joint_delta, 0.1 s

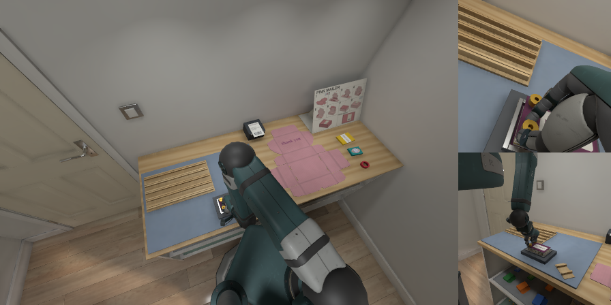R joints -59 78 124 -63 30, 230 348 70, -19 28 -94, 81 58 1, 1, tips 16 36 123, 16 60 125, 7 44 64. Torso joints 905. Base. Head 26 57. Camera 2 205 1023, 48 24 -84, 44 -90 0

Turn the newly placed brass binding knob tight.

R512571492362691499t500509497i501490497m500500499 B500500500 E499500
